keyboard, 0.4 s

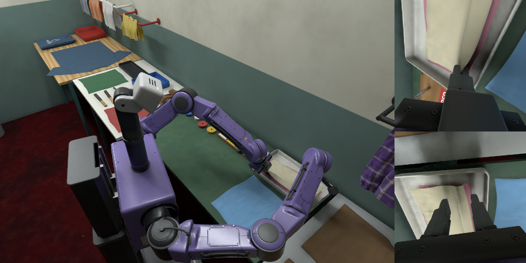R 413 832 617, 11 99 10, -74 15 -65, 38. L 279 854 771, 36 87 34, -65 50 -58, 2. Base. Camera 887, -2 63 78, 100 3 0

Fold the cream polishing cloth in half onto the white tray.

R> r1 w2 k3 j3 z3 L> x2
